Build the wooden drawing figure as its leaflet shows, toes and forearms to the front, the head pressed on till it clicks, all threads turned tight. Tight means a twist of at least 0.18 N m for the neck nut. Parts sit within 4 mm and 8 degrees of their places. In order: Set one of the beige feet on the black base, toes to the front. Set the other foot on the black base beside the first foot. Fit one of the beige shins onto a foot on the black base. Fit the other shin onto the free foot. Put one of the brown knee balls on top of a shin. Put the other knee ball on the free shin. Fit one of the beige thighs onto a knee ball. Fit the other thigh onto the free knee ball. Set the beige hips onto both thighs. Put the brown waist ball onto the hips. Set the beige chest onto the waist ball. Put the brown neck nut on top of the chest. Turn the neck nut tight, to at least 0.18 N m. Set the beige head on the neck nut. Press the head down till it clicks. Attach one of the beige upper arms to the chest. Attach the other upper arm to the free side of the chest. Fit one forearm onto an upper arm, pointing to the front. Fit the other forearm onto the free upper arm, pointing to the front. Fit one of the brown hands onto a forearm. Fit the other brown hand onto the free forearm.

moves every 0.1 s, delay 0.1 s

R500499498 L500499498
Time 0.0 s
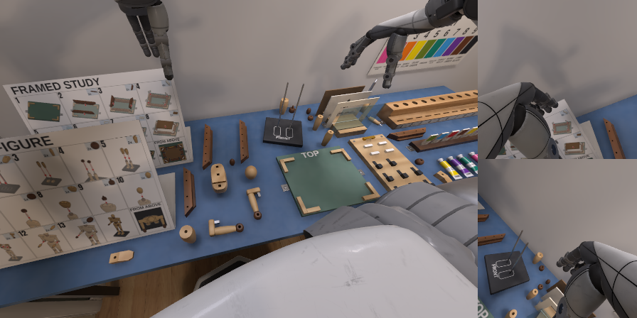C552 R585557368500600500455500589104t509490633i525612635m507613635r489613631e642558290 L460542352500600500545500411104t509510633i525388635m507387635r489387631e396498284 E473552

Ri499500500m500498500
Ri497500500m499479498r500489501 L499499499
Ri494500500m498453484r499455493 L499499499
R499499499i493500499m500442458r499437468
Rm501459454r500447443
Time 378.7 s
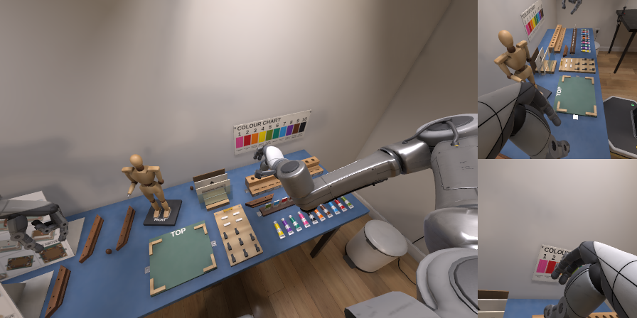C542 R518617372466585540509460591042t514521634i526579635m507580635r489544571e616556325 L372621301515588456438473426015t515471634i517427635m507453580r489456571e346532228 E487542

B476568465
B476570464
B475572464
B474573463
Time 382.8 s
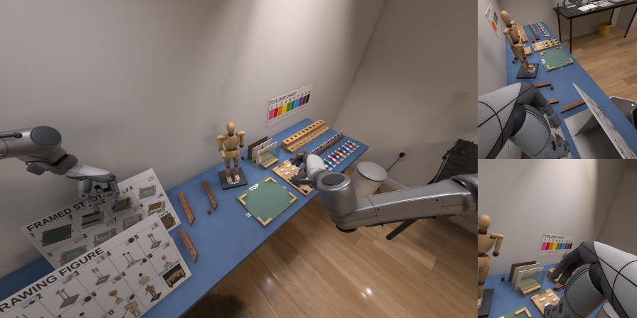C542 R570617354484585550543460581042t514521634i526579635m507580635r489544571e644556274 L408621343497588453415473454015t515471634i517427635m507453580r489456571e357532285 E509542

E654500
E640500
E614500
E580500
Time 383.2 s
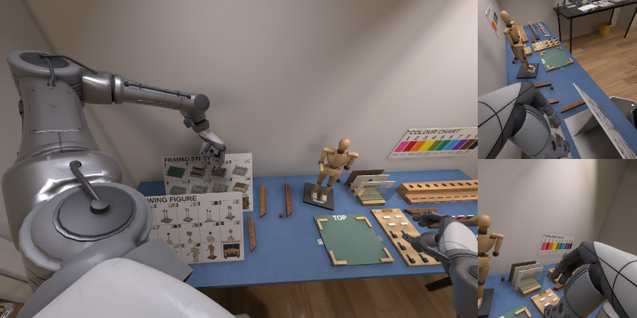C542 R626617298513585551579460546042t514521634i526579635m507580635r489544571e646556191 L483621374473588462404473506015t515471634i517427635m507453580r489456571e409532352 E541542

hold
hold
hold
hold
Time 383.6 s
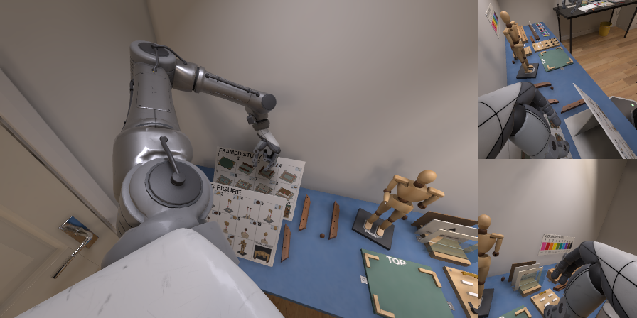C542 R640617261526585545589460523042t514521634i526579635m507580635r489544571e630556153 L523621374464588471409473532015t515471634i517427635m507453580r489456571e446532372 E557542

hold
hold
hold
L490499501501504498500t500501500i500499500
L479498504501508495500
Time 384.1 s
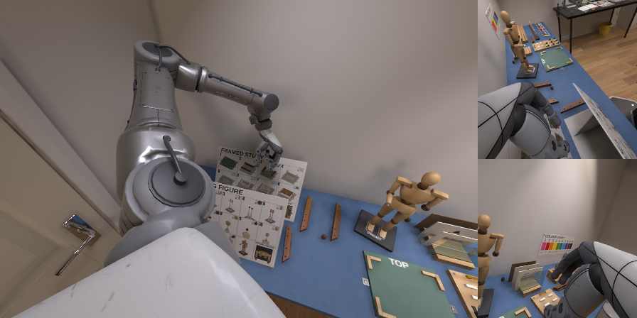C542 R640617260526585545589460523042t514521634i526579635m507580635r489544571e630556152 L524621373463589471409473533015t515471634i517427635m507453580r489456571e446532372 E557542

L468498508502513493500
L462498510502515491500
L459498511502517491500
L458498511502517491500
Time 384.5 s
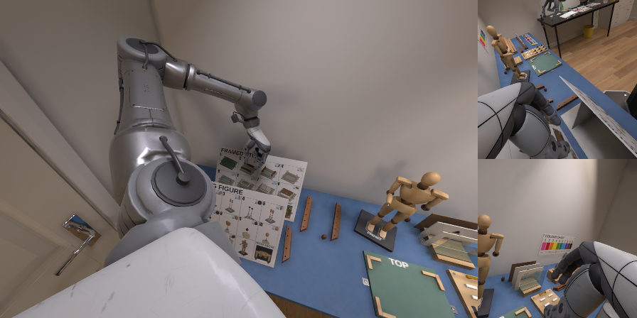C542 R640617260526585545589460523042t514521634i526579635m507580635r489544571e630556152 L511621378469593480414482548016t515472634i517426635m507453581r489456571e439529369 E557542

L458498511502518491500
L458499511503518491500
L458499511503518491500
L457499511502517491500
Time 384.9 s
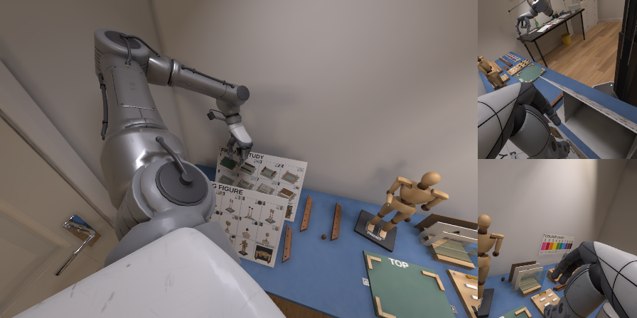C542 R640617260526585545589460523042t514521634i526579635m507580635r489544571e630556152 L494621383478597490427491568016t515472634i517426635m507453581r489456571e431525364 E557542

L458498512502517491500
L458498512502518491500
L458499511502518491500
L458499511503517491500
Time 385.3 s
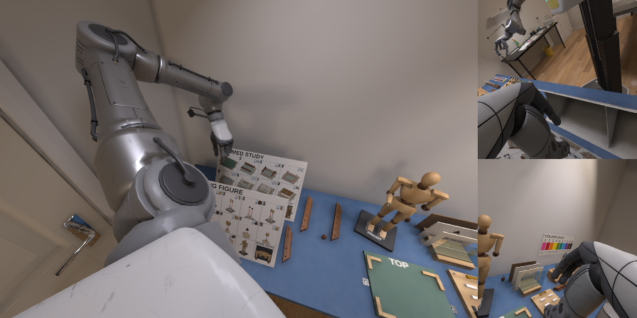C542 R641617261526585545589460523042t514521634i526579635m507580635r489544571e630556152 L475621389492600497448498585016t515472634i517426635m507453581r489456571e425521359 E557542

L458499511503517491500
L458500512503518491500
L458507511502517491500
L461515511502516492500
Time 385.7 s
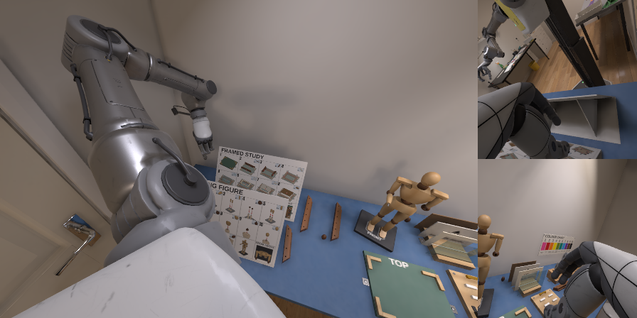C542 R641617261526585545589460523042t514521634i526579635m507580635r489544571e630556152 L459622395506600501470500595016t515472634i517426635m507453581r489456571e423520357 E557542

L469524509502513494500
L479530506502509496500
L488534503502505498500
L493536501501503499500
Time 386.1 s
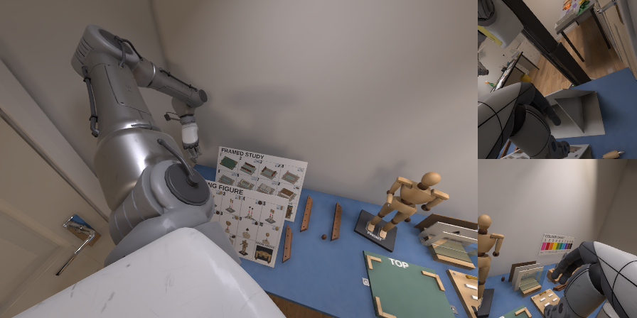C542 R641617261526585545589460523042t514521634i526579635m507580635r489544571e630556152 L450632398513599502482501598016t515472634i517426635m507453581r489456571e425524360 E557542

L496536499
L498536498
L500536498e516522513
L500537499501501500500
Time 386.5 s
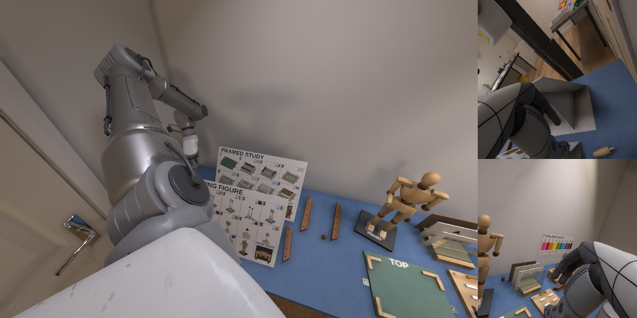C542 R641617260526585545589460523042t514521634i526579635m507580635r489544571e630556152 L448649398514599502484501599016t515472634i517426635m507453581r489456571e432535367 E557542

L501536500
L500537499e508533508
L499536498e504534505
Re500502501 L498536498e502535502
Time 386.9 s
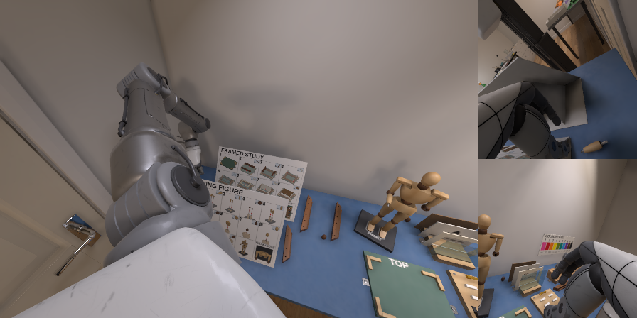C542 R641617260526585545589460523042t514521634i526579635m507580635r489544571e630556152 L448665398514599501485501599016t515472634i517426635m507453581r489456571e436548370 E557542

L500536499e503536501
L500536498e501538499
L500533498e502535498
L499526499e502530498
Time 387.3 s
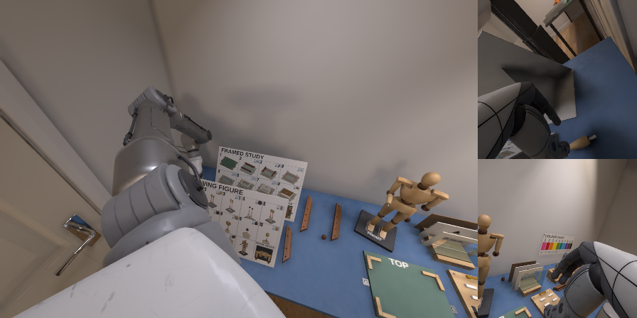C542 R641617260526585545589460523042t514521634i526579635m507580635r489544571e630556152 L448678398514599501485501599016t515472634i517426635m507453581r489456571e436559370 E557542

L500514499
hold
L500498499
hold
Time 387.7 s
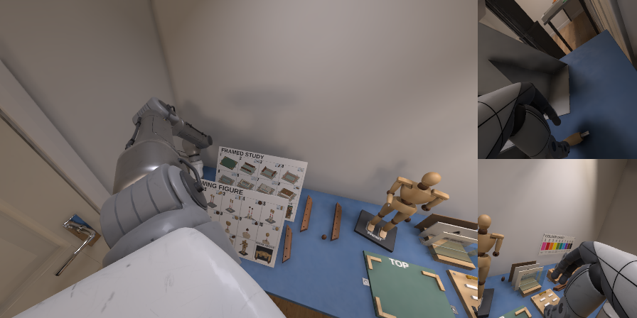C542 R641617260526585545589460523042t514521634i526579635m507580635r489544571e630557152 L448684398514599502485500599016t515472634i517426635m507453581r489456571e437567369 E557542

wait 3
L500498499
hold
hold
L500499499
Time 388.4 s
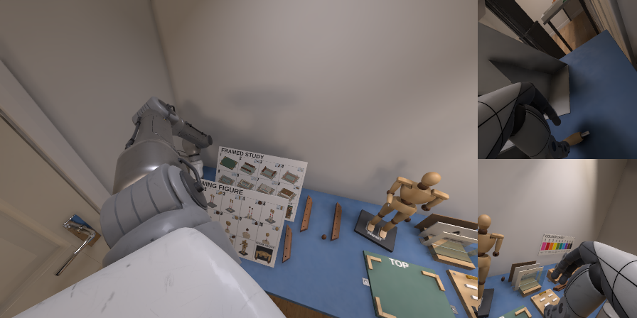C542 R641617260526585545589460523042t514521634i526579635m507580635r489544571e630557152 L448684398514599502485500599016t515472634i517426635m507453581r489456571e437566370 E557542

hold
L500504498t500499500i499501500
L499513498500499500500e501517497
L500519497e500524495
L501520498e501526494
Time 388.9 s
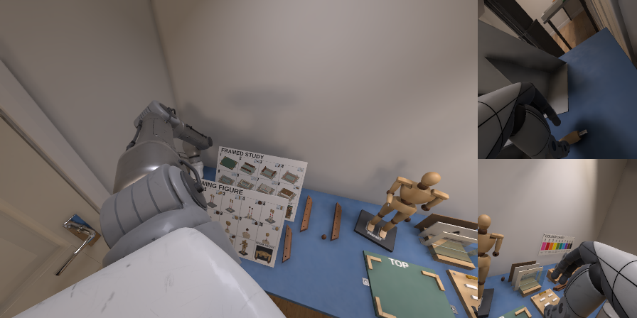C542 R641617260526585545589460523042t514521634i526579635m507580635r489544571e630557152 L448687398514599502484500599015t515471634i516427636m507453581r489456571e437569369 E557542

L502518499e502524494
L502517499e502524494
L501513498e502518495
hold
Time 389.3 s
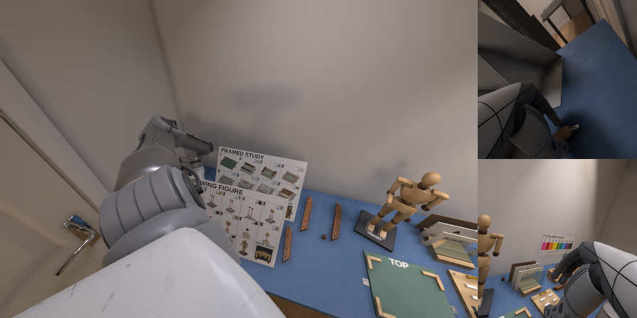C542 R641617260526585545589460523042t514521634i526579635m507580635r489544571e630557152 L449695398514599502484501599015t515471634i516427635m507453581r489456571e437581366 E557542

hold
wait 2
Lt501497500i501504500
Lt501495500i501505500
Li501506500
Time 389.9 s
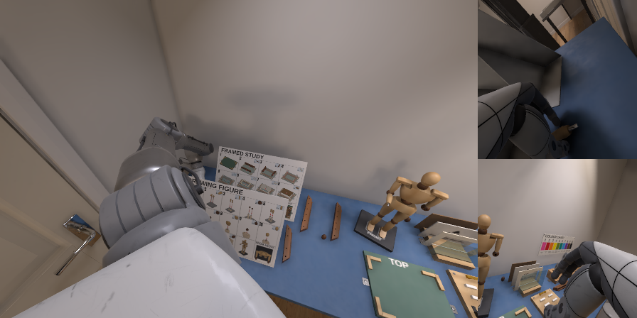C542 R641617261526585545589460523042t514521634i526579635m507580635r489544571e630557152 L449695398514599502484500599014t515471634i516427636m507453580r489456571e437581366 E557542

L500501500t501496500i501507500
Lt501496500i501507499
Li501509499
Lt501496500i501508499
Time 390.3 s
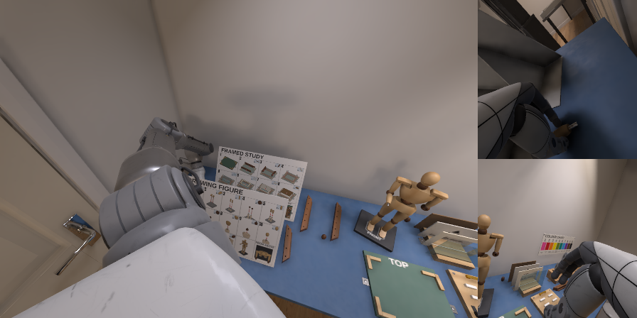C542 R641617261526585545589460523042t514521634i526579635m507580635r489544571e630557153 L449695398514599502484501599006t516464634i516431636m507453581r489456571e437581367 E557542

Lt501496500
Lt500497499i501507498m500500499
Lt501491497i502513496m500500497r500500498
Lt501485494i503519493m500500496r500500497
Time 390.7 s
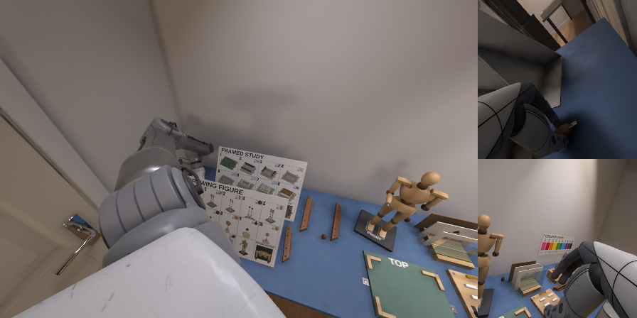C542 R641617261526585545589460523042t514521634i526579635m507580635r489544571e630557153 L449695398514599502484501599004t516463634i516433636m507453580r489456571e437581367 E557542

Lt501484494i503519493r500500497
L499495500t501484494i503519493m500500497r500500497
L498483500t501484495m500500497r500500497e487485499
L498470500t501483495i503518494m500500497r500500497
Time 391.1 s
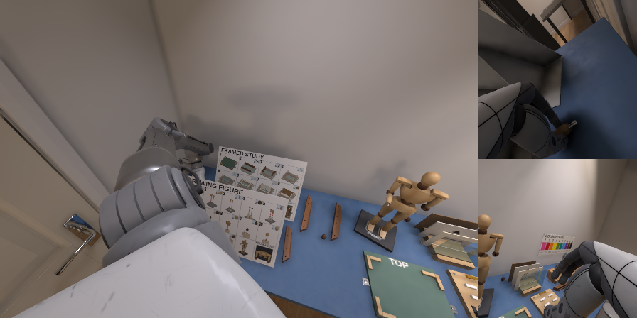C542 R641617261526585545589460523042t514521634i526579635m507580635r489544571e630557152 L449695398514599502484500599003t516462634i517434636m507453576r489456568e437581367 E557542

L498462499t501483495m500500497r500500497
L499456498t501483494m500500497r500499497
L499450498t501483494m500500497r500499497
L500444500t501483494m500500497r500499497
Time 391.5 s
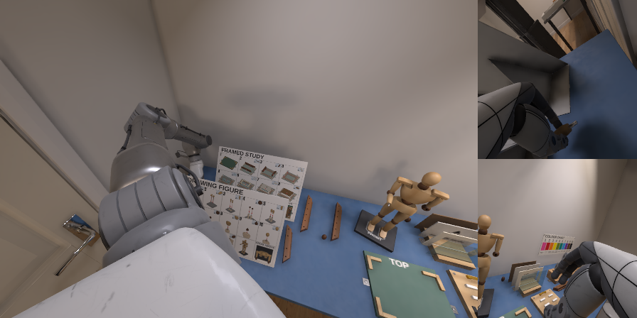C542 R641616260526585545589460523042t514521634i526579635m507580635r489544571e630556152 L449679398513599503484499599003t516462634i517435636m507453572r489456563e428562366 E557542

L500442499t501483494m500500497r500499498
L500441499t501483494m500499497
L499440498t501483494r500498499
L500440498t501483494m500499499
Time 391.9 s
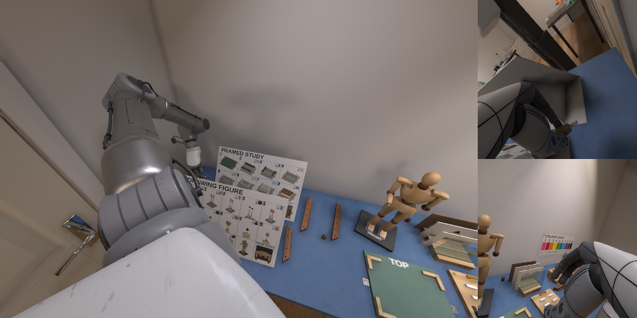C542 R641616260526585545589460523042t514521634i526579635m507580635r489544571e630556152 L449655398513599503484499599003t516462634i517435636m507452568r489454561e425541364 E557542

L502441497499500500500t501483494
L505443493498502501500t501483494
L511445486497505502500t501483494
L519453475496508504500t501483494
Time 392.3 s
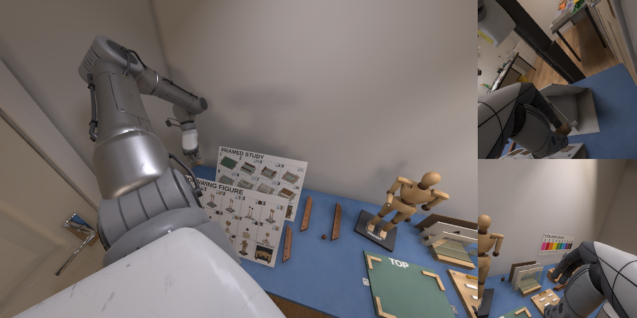C542 R641616260526585545589460523042t514521634i526579635m507580635r489544571e630556152 L450632397512599502486500599003t516462634i517435636m507452568r489453560e426522360 E557542

L526464466495510506500t501483494
L531473460494513508500t501483494
L534480457494514508500t501483494
L535484455494514508500t501483494
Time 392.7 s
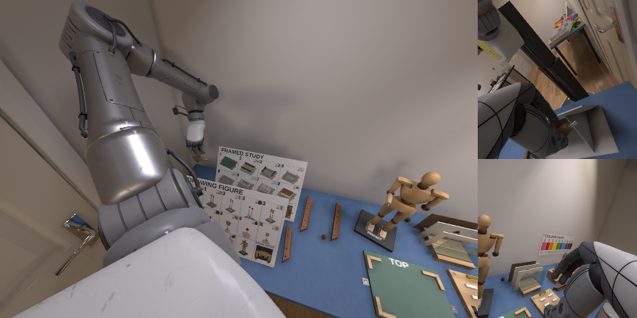C542 R641616261526585545589460523042t514521634i526579635m507580635r489544571e630556152 L459619385504600495499505600003t516462634i517435636m507452568r489453560e427514357 E557542

L535486454494514508500t501483494
L535486455493514508500t501483494
L535486456493514508500t501483494
L531487461494513508500t501483494
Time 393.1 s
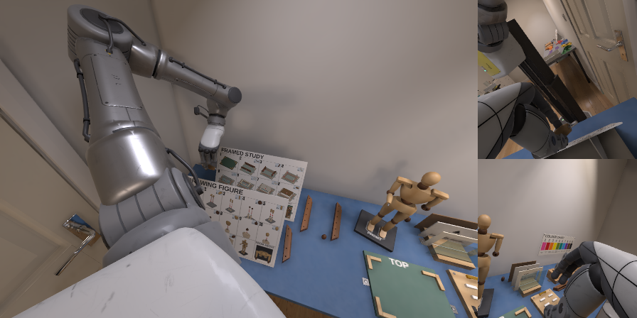C542 R641616261526585545589460523042t514521634i526579635m507580635r489544571e630556152 L474612365489599487520515597003t516462634i517435636m507451568r489453560e427521360 E557542

L525490468496510506500t501483494e510533517
L516494479497506503500t501483494e510521512
L507497489t501483494
Lt502483494
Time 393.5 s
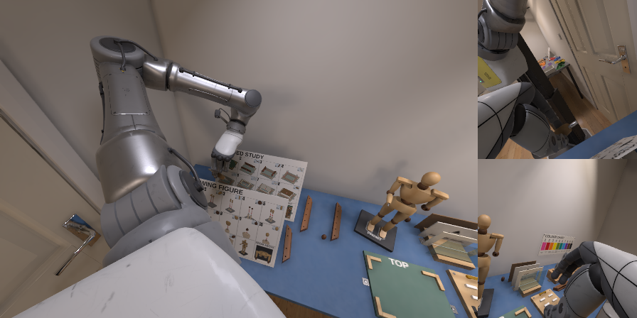C542 R640617261526585545589460523042t514521634i526579635m507580635r489544571e630557152 L482609354480597485531521593003t516462634i517435636m507451568r489453560e429529364 E557542

L499499498499500500500t502483494
Lt502483494
Lt502483494
Lt502483494
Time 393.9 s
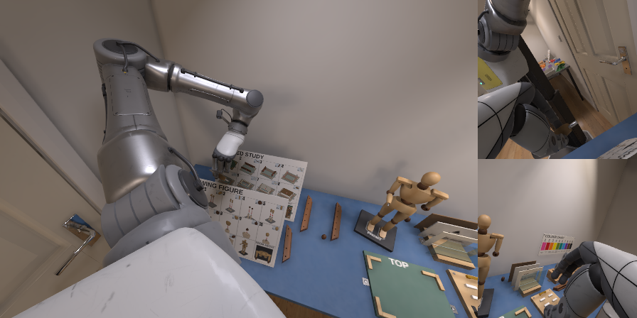C542 R641617261526585545589460523042t514521634i526579635m507580635r489544571e630557152 L483609353479596484531522592003t516462634i517435636m507451568r489453560e430529365 E557542

Lt502483494
Lt502483494
L499500498t502483494
Lt502483494
L499500498t502483494
Lt502483494
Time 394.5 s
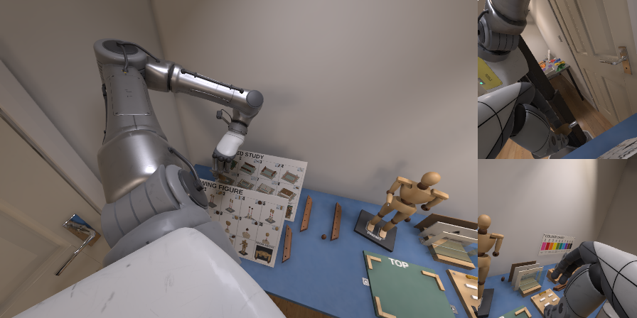C542 R641617261526585545589460523042t514521634i526579635m507580635r489544571e630556152 L483609353479596484531522592003t516462634i517435636m507451568r489453560e430529365 E557542

Lt502483494
Lt502483494
Lt502483494 B502498499
Lt502483494 B505495498
Lt502483494 B510490497
Lt502483494 B514486495
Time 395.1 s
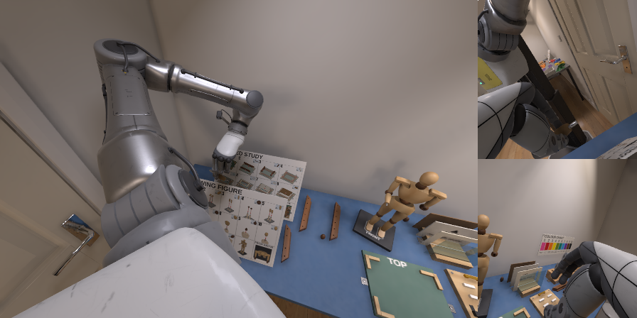C542 R641616260527585545589460523042t514521634i526579635m507580635r489544571e631557152 L483609353479597484531522592003t516462634i517435636m507451568r489453560e430529365 E557542

Lt502483494 B518482493
Lt502483494 B522479492
Lt502483494 B526475491
Lt502483494 B529471490
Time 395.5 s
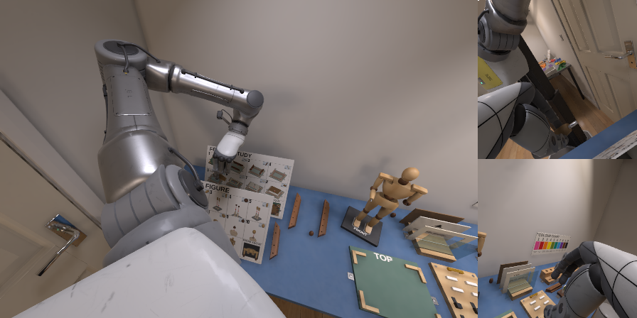C542 R641617260526585545589460523042t514521634i526579635m507580635r489544571e630557152 L483609353479597484531522592003t516462634i517435636m507451568r489453560e431530365 E557542

Lt502483494 B532467488
Lt502483494 B536464487
Lt502483494 B539461485
Lt502483494 B542458485
